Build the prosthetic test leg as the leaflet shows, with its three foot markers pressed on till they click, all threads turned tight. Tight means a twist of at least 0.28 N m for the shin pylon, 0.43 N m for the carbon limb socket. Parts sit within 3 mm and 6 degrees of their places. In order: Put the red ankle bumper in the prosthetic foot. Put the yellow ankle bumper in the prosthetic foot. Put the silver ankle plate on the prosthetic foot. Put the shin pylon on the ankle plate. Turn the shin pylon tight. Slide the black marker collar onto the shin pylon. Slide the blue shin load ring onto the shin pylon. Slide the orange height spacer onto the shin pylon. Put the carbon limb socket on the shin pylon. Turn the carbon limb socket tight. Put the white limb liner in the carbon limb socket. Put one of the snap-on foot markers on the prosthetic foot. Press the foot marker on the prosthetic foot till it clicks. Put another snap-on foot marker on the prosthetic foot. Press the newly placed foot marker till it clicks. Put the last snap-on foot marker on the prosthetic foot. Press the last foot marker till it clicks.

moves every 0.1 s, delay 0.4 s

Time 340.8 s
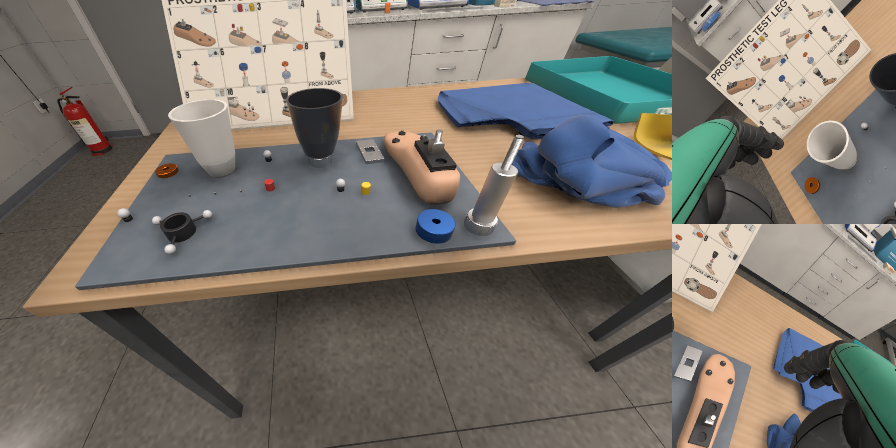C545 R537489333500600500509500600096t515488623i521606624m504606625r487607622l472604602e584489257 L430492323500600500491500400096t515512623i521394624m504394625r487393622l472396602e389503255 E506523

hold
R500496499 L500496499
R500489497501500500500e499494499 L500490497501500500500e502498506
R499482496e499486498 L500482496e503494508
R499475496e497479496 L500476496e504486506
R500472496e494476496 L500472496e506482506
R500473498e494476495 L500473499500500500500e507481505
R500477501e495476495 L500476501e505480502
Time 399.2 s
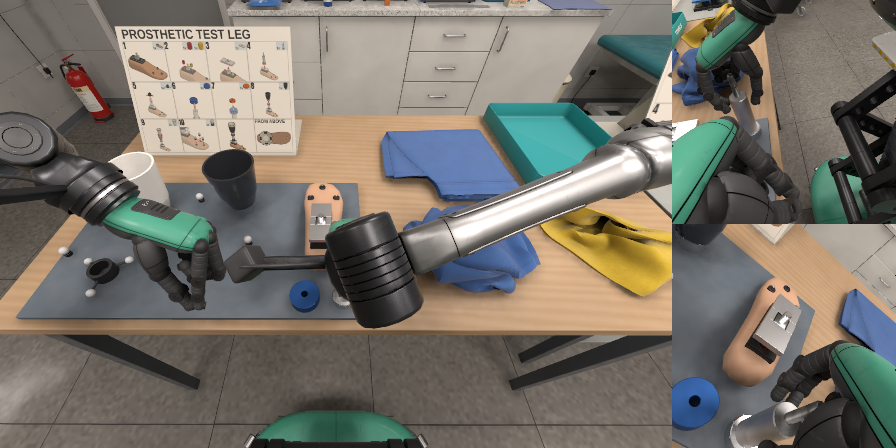C551 R503594298500600499499501600032t515523625i523569626m506571625r490540566l478539559e585529292 L455584284508589454402499482000t514461625i518450625m506456573r490460565l478461559e374544241 E500542

Rt502521493i499491496m500491496r500500497l501500497
Rt502527490i498487495m500488495
Rt502525491r500500497l501500497
Rt502525491i498487496m499486495r500500497
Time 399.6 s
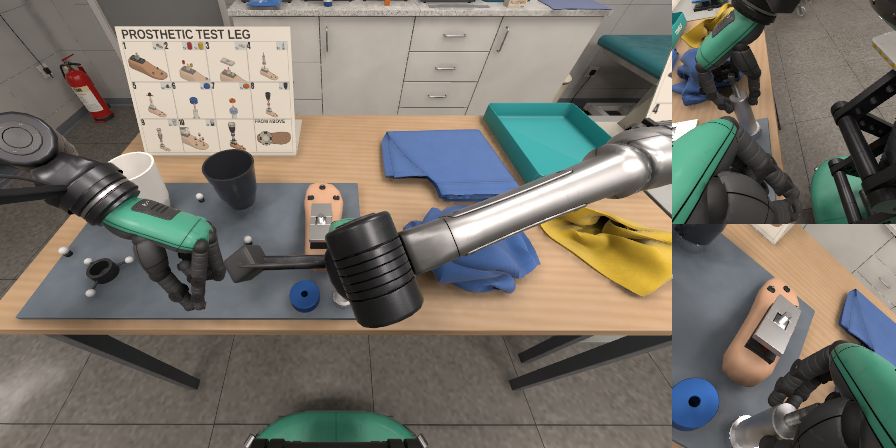C551 R503593298500600499499501600025t515526625i524565626m506567626r490540566l478539559e585529292 L455584284508589454402499482000t514461625i518450625m506456573r490460565l478461559e374544241 E500542

Rl500500498
Rr500500497l500500498
hold
Rr500501497l500501498
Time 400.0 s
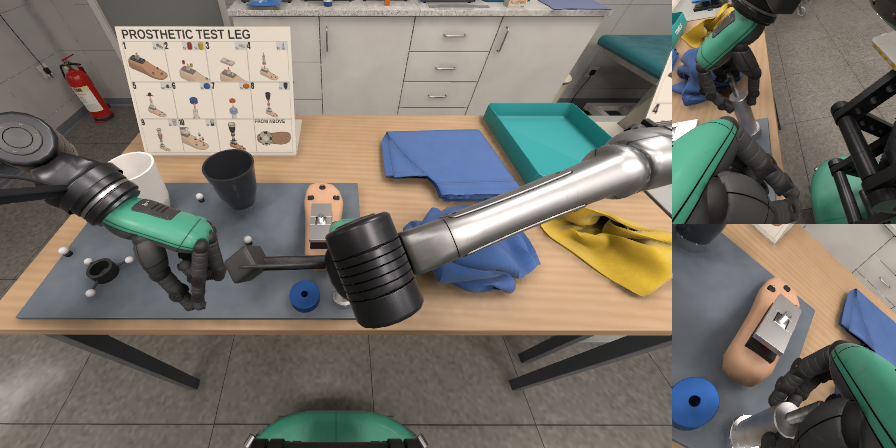C551 R503594298500600499499501600022t515529624i524564625m507567625r490540562l479539556e585529292 L455584284508589454402499482000t514461625i518450625m506456573r490460565l478461559e374544241 E500542

R500495499500499500500 L501500505
R499485499 L502500515
R494476499500497500500r500501499l500501499 L504500529
R485470499500492500500 L506501543
R478470498500487500500 L507502551e523520542
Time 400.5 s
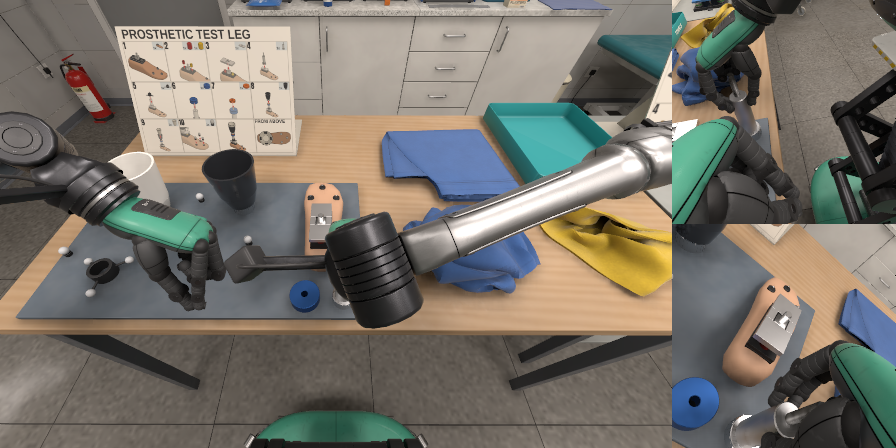C551 R503593298500600499499501600021t515529624i524563625m506567625r490540558l479540553e585529292 L455584285508589454402499482000t514461625i518450625m506456573r490460565l478461559e374544241 E500542

R473472497500483500500r499501499l500501499 L508502555e527515543
R472474498500482500500 L509501556501500500500e530511543
R476475502500481501500 L510502555
R483477509500481501500 L513503554
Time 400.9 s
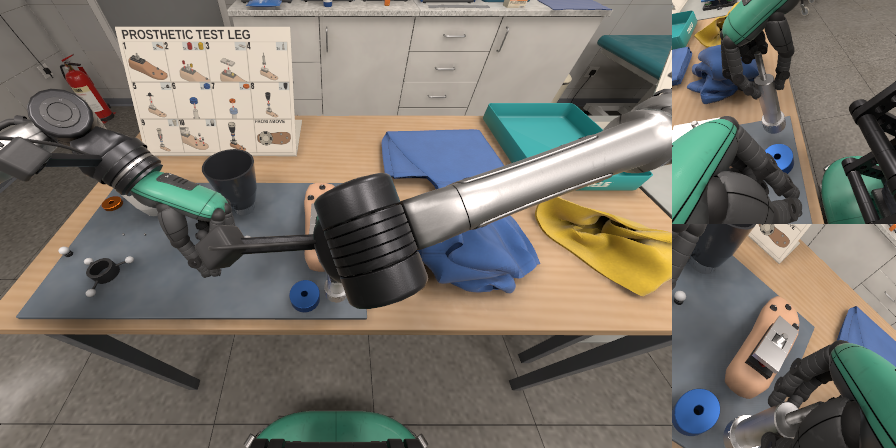C551 R498583298500600500491500600021t515529624i524563625m506567625r490541557l478541552e584525292 L457584299508588454402499482000t514461625i518450625m506456573r490460565l478461559e379552251 E500542

R490479516500481501500 L520504552
R498481523500481501500 L529506546
R505483530501482501500 L539508538
R510485534501482501500 L546509530
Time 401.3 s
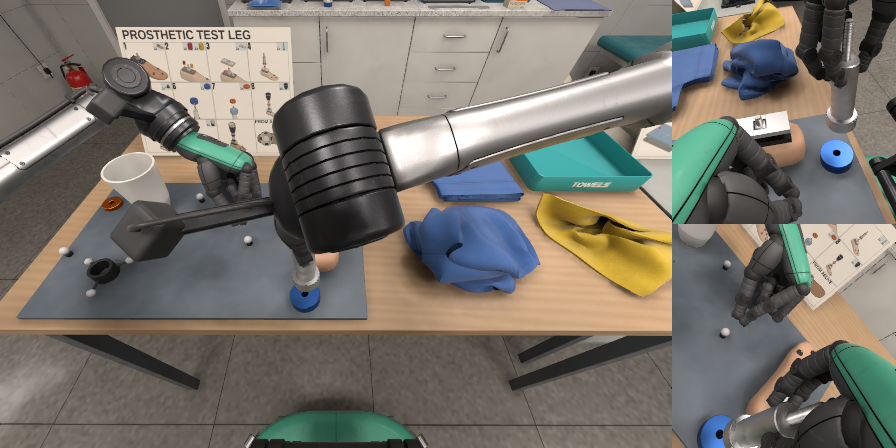C551 R488573298500600500464500593021t515529624i524563625m506567625r490542556l478542551e581520293 L461585323508588454402500482000t514461625i518450625m506456574r490460565l478461559e392557270 E500542

R512486536500481501500 L550511524
R512489536500481501500 L545515518e542495517
R511494534500483500500 L533521513
R509502526501487500500 L520525508
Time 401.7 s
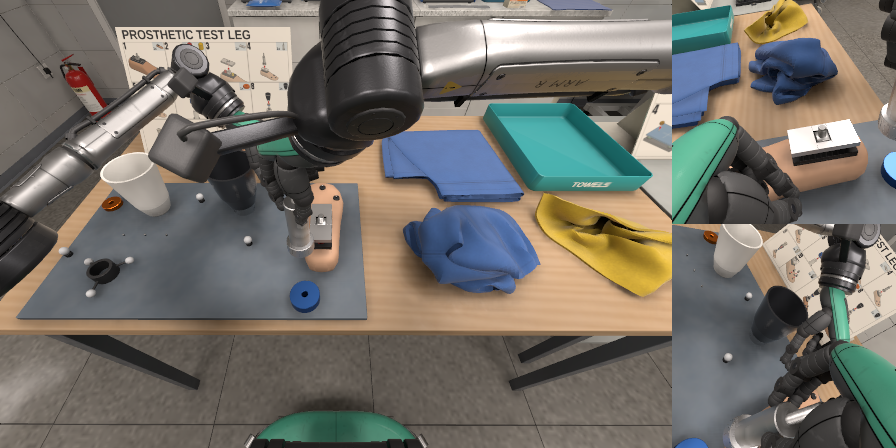C551 R487565309500600500440500580021t515529624i524563625m506567625r490542556l478542551e587521290 L474588341508588453402500482000t514461625i518450625m506456574r490460565l478461559e411557285 E500542

R504512514501493500500 L509525503
R501515504500497500500 L502520501
R500508500 L500512500
L500506499
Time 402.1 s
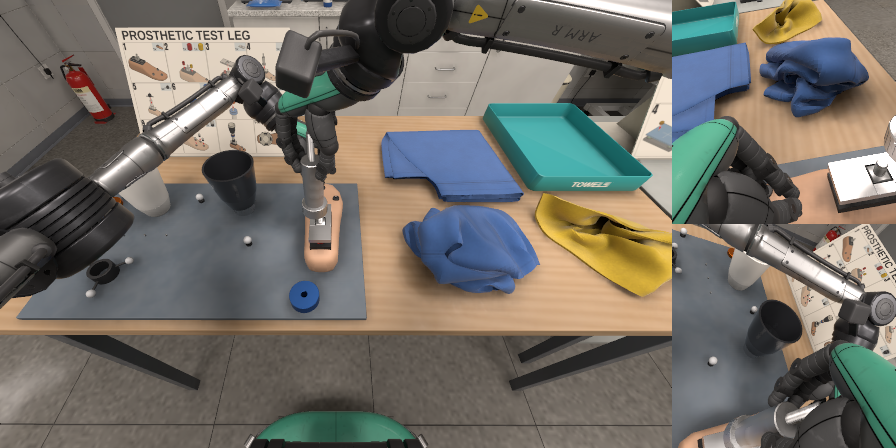C551 R491562324500600499421500561021t515529624i524563625m506567625r490542556l478542551e592525288 L491596349508588453402499482000t514461625i518450625m506456574r490460565l478461559e429556293 E500542

hold
R500500499 Lt500495499i500499500
Li500500499m500500499r500500499
Lt500496499i500499500
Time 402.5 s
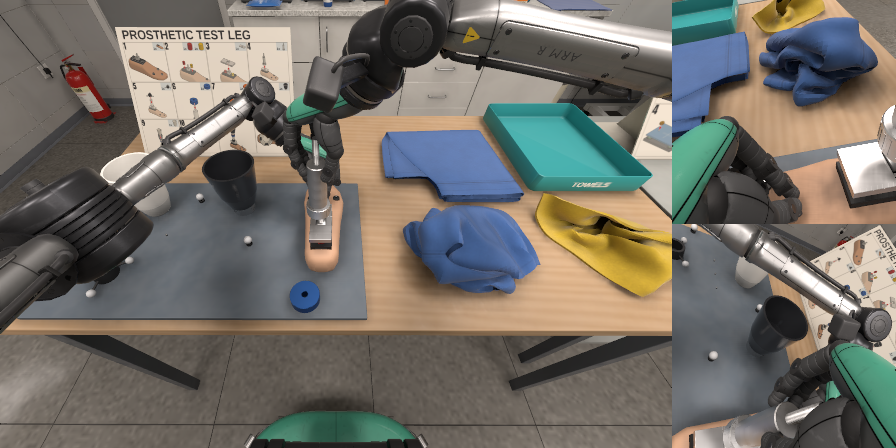C551 R492566326500600500418500558021t515529624i524563625m506567625r490542556l478542551e593528288 L492603349508588454402500482000t514461625i518450625m506456574r490460565l478461559e433558293 E500542

Lt500498499i500497500
Lm500500501r500500501
L500504499t500497499i500498500
L500506499t500495498i500500499r500500501
L500508499i500501499m500500499r500500499l501500499
Lt499495498m500500498r500500498
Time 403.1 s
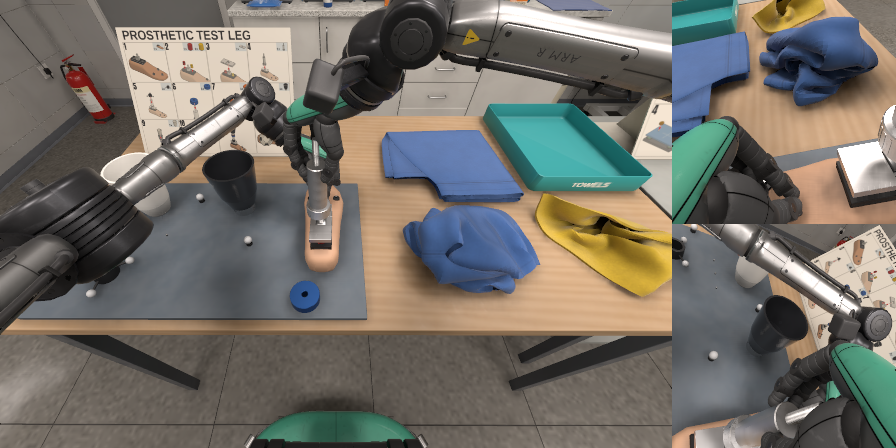C551 R492566326500600500418500558021t515529624i524563625m506567625r490542556l478542551e593528288 L492603350508589454402500482000t515461625i518450625m506456573r490460565l478461559e433558293 E500542

Lt499493498i501502499m500500497r500500498l500500498
Li501502499m500500497r500500497l500500498
Lm500500497r500500497l500500498
Lt499494498i500501499m500500497l500499498
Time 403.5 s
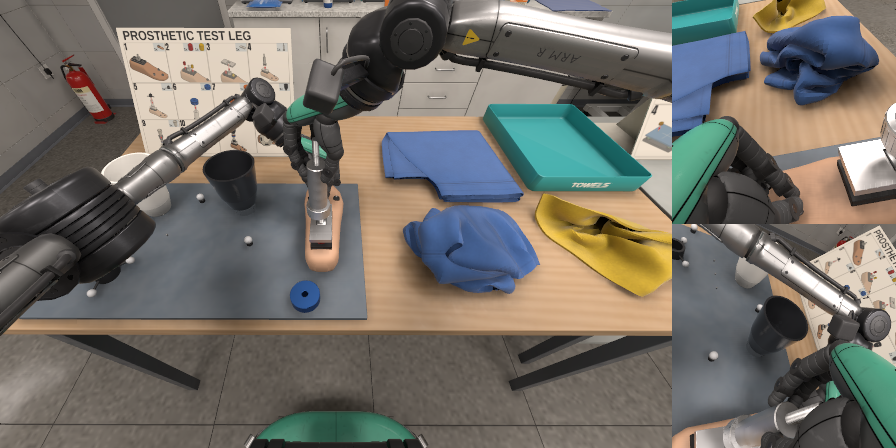C551 R492566326500600500418500558021t515529624i524563625m506567625r490542556l478542551e593528288 L492603350508589454402500482000t516461624i518450625m506456573r490460565l479461558e434558294 E500542

L501508498i500500499r500499498
L501509498i500500499r500499499
Li500501499
Lt498494498i500501499r500499499l501500499
Lt498494497i500501499m500500499
Li500501499r500499498l500500499
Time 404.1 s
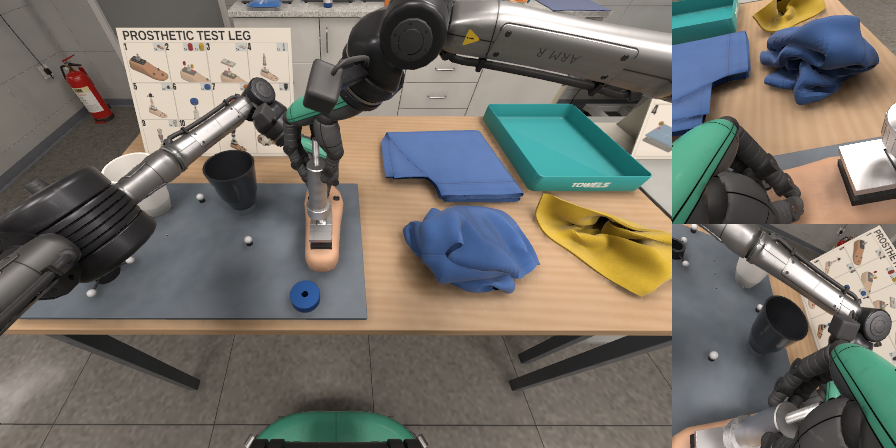C551 R492566326500600500418500558021t515529624i524563625m506567625r490542556l478542551e593528288 L492603350508589454402500482000t517461624i518451625m506456568r490459561l478460555e434558294 E500542

L501509498i501501498m500499498l500500499
L501509498i501500499l500500499
R501501500501500499500 Lm500499498r499500499
R501504499 Lm500500499l500499499
R501505499500500499500 L502509498t498493499i500503499
R501505499500500499500 Li499504499
R501505500 Lt498492499i499505499
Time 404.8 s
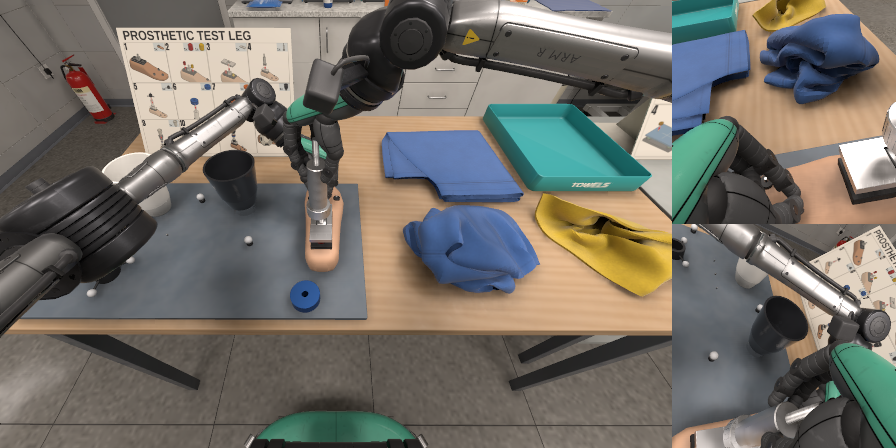C551 R492566326500600500418500558021t515529624i524563625m506567625r490542556l478542551e593528288 L492604350508589454402499482000t517461623i519449625m506455566r490458559l479459553e435558294 E500542

R501505501t503525491m500486494r500501500 Lt498491498i500506498r500500499
R501500501 Li500507498
Lt498491498
hold
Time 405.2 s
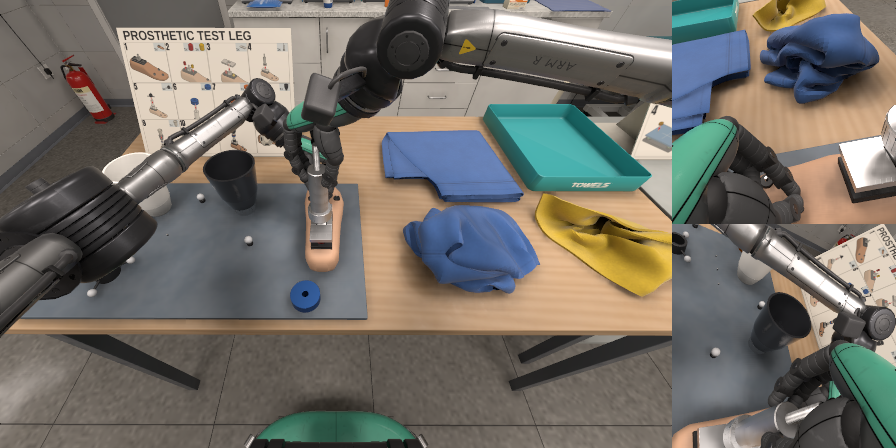C551 R493568325502600501418501558021t515529624i524563625m506567625r490542556l478542551e593528288 L492604350508589454402500482000t518460623i519449625m506455565r489458558l478458552e435558294 E500542

Lt498490497
hold
Lt498491497
hold
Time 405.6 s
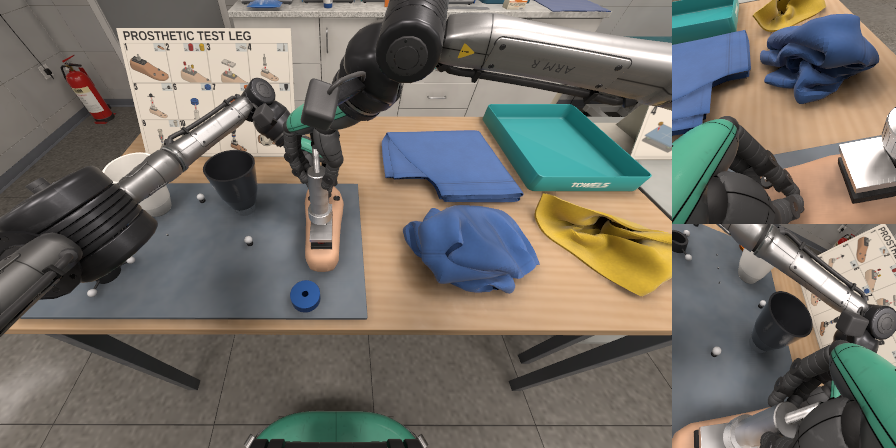C551 R493569325502600501418501558021t516529624i524563625m506567625r490543556l478542551e593529288 L492604351508589455402500482000t517460624i518449626m506455565r490458557l478458552e435558294 E500542

R501498501
R501494501
R501494502 Li501506498
R501497501 Lt498492497
hold
Li500505498
hold
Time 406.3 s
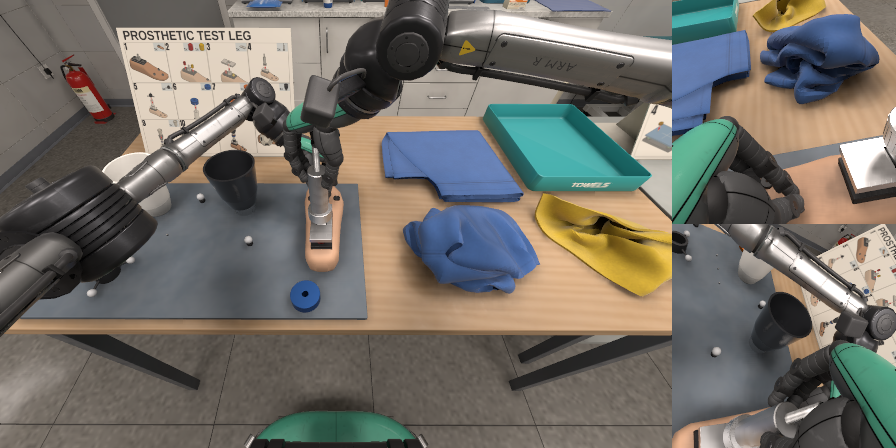C551 R493568325502600501418501558021t516529624i524563625m506567625r490543556l478542551e593528288 L492604351508589455402499482000t518460624i518449626m506455565r490458557l478458552e435558294 E500542

Lt498492497
hold
R501500502 Lt498493497
hold
R501500502 Li501504498
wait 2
